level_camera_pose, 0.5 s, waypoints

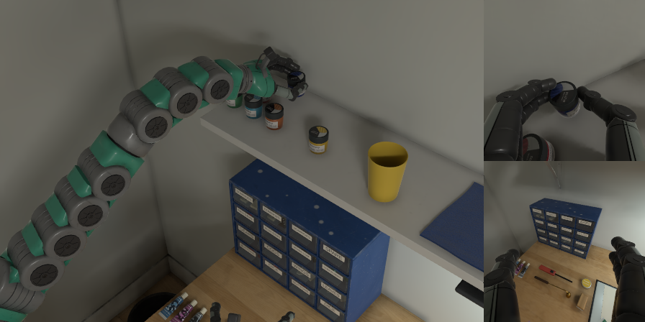R -34 1036 694, 29 36 88, 95 -6 -29, 126, tips 0 -75 146, 12 74 147, -12 74 147. L 80 824 1176, 77 37 51, 42 30 -86, 31, tips 0 25 146, 12 -19 145, -12 -27 147. Camera 2204, -3 67 74, 100 5 0
R491759424529536588595494471126t500500500i500500500m500500500 L520706544577537551542530414031t500500500i500500500m500500500

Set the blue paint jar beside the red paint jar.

R491759423 L510710557565541564556530423015t500493498m500509498
